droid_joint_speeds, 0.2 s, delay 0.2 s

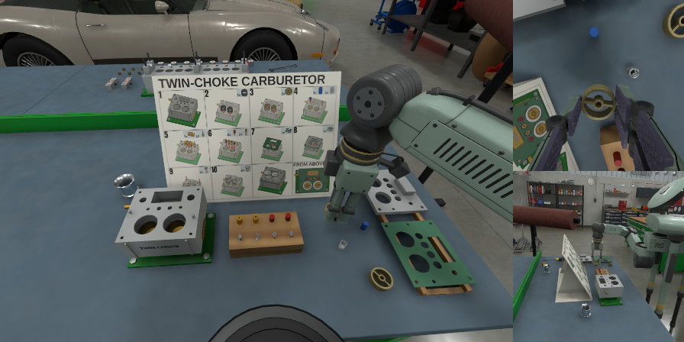R joints 83 104 -65 129 117 -99 -41, 546 -85 935, 0 0 -100, -100 -3 0, 38. Torso joints 585. Base. Head 13 45. Camera 235 17 1318, 69 16 -70, 22 -98 0

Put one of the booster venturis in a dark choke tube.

[-0.45, 0.24, 0.30, 0.10, 0.41, 0.03, 1.40, 0.73, -0.006, 0.000, 0.000, 0.00, 0.00, 0.00]
